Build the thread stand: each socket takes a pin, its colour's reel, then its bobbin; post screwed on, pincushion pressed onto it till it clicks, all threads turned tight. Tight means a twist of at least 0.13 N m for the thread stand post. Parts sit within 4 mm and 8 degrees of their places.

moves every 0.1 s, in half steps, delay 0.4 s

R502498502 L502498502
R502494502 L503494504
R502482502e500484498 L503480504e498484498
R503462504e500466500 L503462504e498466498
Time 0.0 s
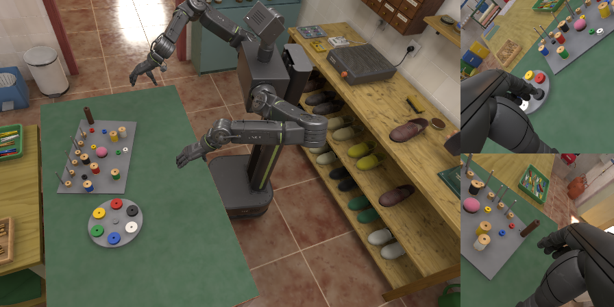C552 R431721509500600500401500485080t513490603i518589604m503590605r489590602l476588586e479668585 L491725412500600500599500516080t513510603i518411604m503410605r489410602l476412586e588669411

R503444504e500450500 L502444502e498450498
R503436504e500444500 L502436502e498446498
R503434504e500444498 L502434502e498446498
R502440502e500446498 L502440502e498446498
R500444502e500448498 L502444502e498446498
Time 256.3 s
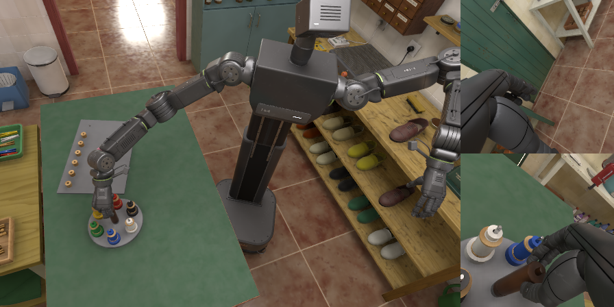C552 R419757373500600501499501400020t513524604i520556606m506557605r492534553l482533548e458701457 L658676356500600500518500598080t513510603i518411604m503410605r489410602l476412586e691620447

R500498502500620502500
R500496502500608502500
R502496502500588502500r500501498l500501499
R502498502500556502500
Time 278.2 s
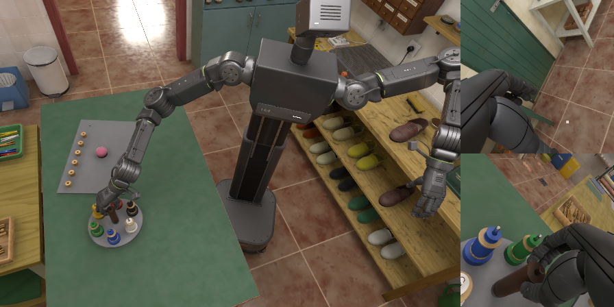C552 R420757373501600500414501448020t512523604i520556605m505557605r492534549l483533545e457699458 L658676356500600500518500598080t513510603i518411604m503410605r489410602l476412586e691619447

R503498504500504500500t502521493i498487496m499489496r499501500l500501500
R503498504500506500500t503528488i498483494m499485493
R501498504500510500500t503528488m500484493
R501498504500510500500t503529488i497482494m500483493r500501499
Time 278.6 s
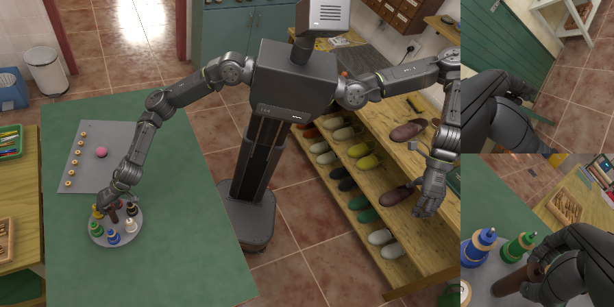C552 R420757373500600500409500458020t513523604i520556606m505556605r492535548l482534543e457700457 L658676356500600500518500598080t513510603i518411604m503410605r489410602l476412586e691619447

R500498502500514500500
R502498502500520500500l500500499
R502498502500544500500
R503498504500562500500
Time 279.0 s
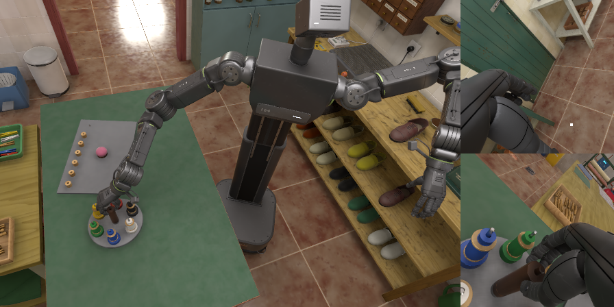C552 R420757373500600500408500460018t513525604i521555605m504556605r491536548l482535543e458700456 L658676356500600500518500598080t513510603i518411604m503410605r489410602l476412586e691619447

R503498504500554500500
R503498504500532502500
hold
hold
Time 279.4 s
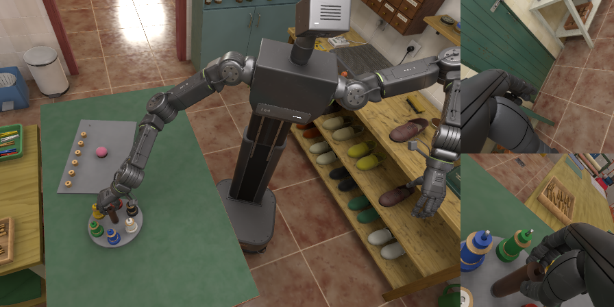C552 R420757373500600500405500469018t513524604i521555606m505556605r492536547l482535543e459702454 L658676356500600500518500598080t513510603i518411604m503410605r489410602l476412586e691619447

hold
R501498504500496500500t502522491i497486495m500487494
R501498504500492500500t500508498i499495499m500496499
R501498504500488500500t500499500i500501500m500501500
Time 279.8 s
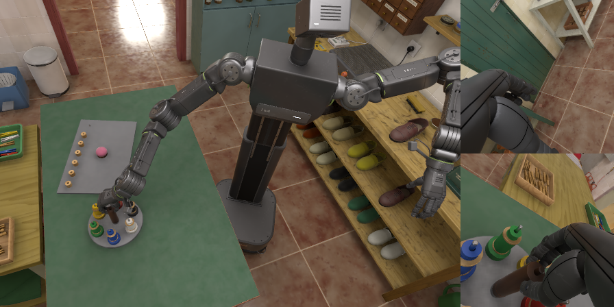C552 R420757373500600500400500497018t513524604i521555606m505556605r492536547l482535542e463704448 L658676356500600501518499598080t513510603i518411604m503410605r489410602l476412586e691619447

R503498504500484500500t500499500i500501500m500501500
R500498502500466500500t499499500i500501500m500502500
R500498502500442498500t499498500i500502500m500502500e472476542
R500498502500412498500t499494500i500505500m500505500r500499501l500500501
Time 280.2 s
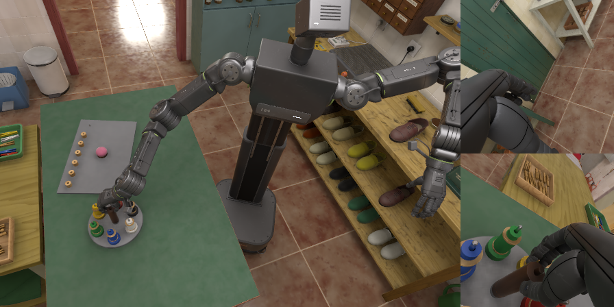C552 R420757373500600500400500496019t513524604i521555606m505556606r492536547l482535542e462704449 L658676356500600500518500598080t513510603i518411604m503410605r489410602l476412586e691619447

R501500504500392498500i499505499m500505499l500499503
R501498504500378500500i499503499m500502499r500498505l501498505
R501498504500374500500t500499500r500499503l500500503
R498496502498378500500r500499506l500500502
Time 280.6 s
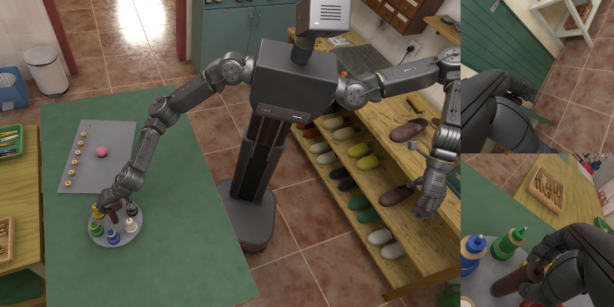C552 R420757373500600500403500478024t513521604i521558606m505559606r492536547l482535542e460703453 L658676356500600500518500598080t513510603i518411604m503410605r489410602l476412586e691619447

R494496503498384498500i500499500l500500501
R492494501498386498500l500500501
R494494501498384498500r500500502l500500501
R500496498496390499500r500500501l500500501
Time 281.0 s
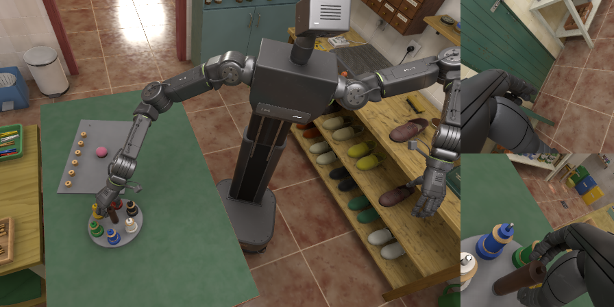C552 R420757374500600502438502421033t512516604i520563605m505562605r492534551l482533547e453693462 L658676356500600500518500598080t513510603i518411604m503410605r489410602l476412586e691619447

R504498497496400499500l501499502
R506496499496428499500
R506496501498460500500
hold
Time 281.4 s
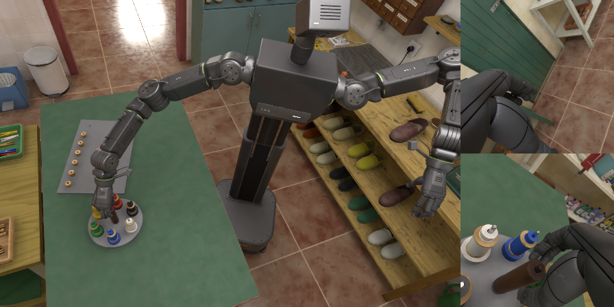C552 R419757374500600502502502400033t512517604i520562605m505562605r492534555l481534548e452691457 L658676356500600500518500598080t513510603i518411604m503410605r489410602l476412586e692620447

R501498504
hold
hold
Re496494499
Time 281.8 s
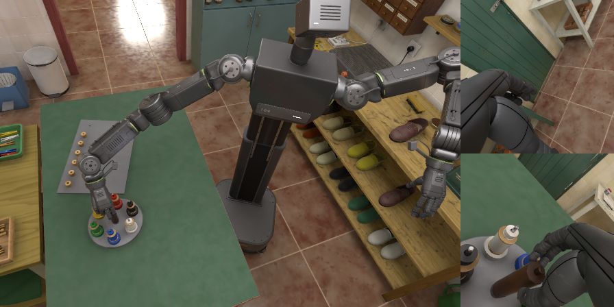C552 R419757373501600500547499412033t512517604i520562605m505562605r492534555l482533550e455692443 L658676356500600500518500598080t513510603i518411604m503410605r489410602l476412586e691619447

R500498500500502500500t500505500i500495500m500496500
R500498502500506500500
R502498502500508500500i500495500m500496500
R503498504500510500500t500504500i500495500m500496500
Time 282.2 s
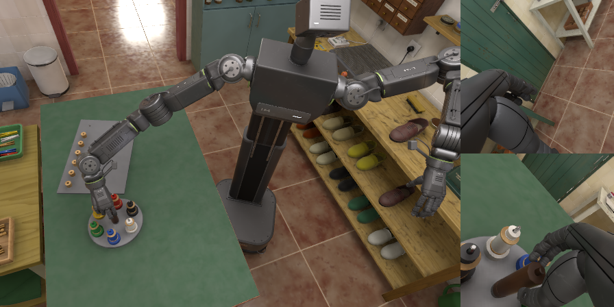C552 R419757374500600500549500413033t512517604i520562605m505562605r492534556l482533550e455691442 L658676356500600500518500598080t513510603i518411604m503410605r489410602l476412586e691619447

R501498504500514500500t500504500i499500500m500496500
R501498504500520500500t501500500i499499500m501500500
R500500502500538500500t501505499i499496499m500498499r500500499
R500498502500556502500t501511497i499493498m500494498r500500497l500500498
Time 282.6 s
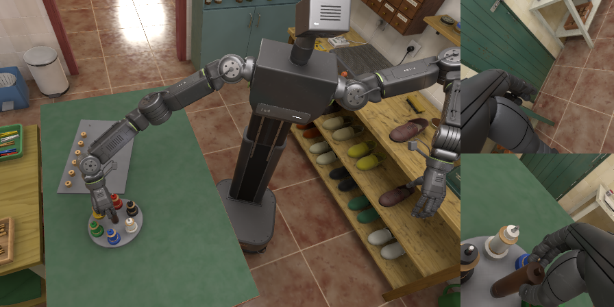C552 R419757373500600500546500411024t513521604i520557605m505558605r492534556l482533550e455691443 L658676356500600500518500598080t513510603i518411604m503410605r489410602l476412586e691620447

R501498504500578502500t501514496i499492498m499493497
R501498504498594500500l501500498
R503498504498602500500t501513496i499491497m500492497r500500498l501501498e483478553
R504498501498606498500r500500498e497498535
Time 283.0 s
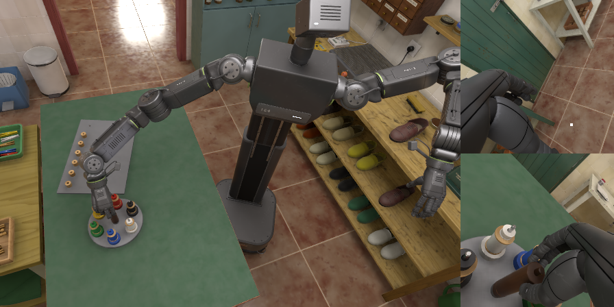C552 R419757373500600501535500406023t513522604i520557605m505558605r492534555l482533550e454691448 L658676356500600500518500598080t513510603i518411604m503410605r489410602l476412586e691620447

R504498501498610500500r500500498l500500498
R502498502496616503500i498491498r500500498l500500498
R500496502496614503500
R500496502498600502500r500500498l500501498
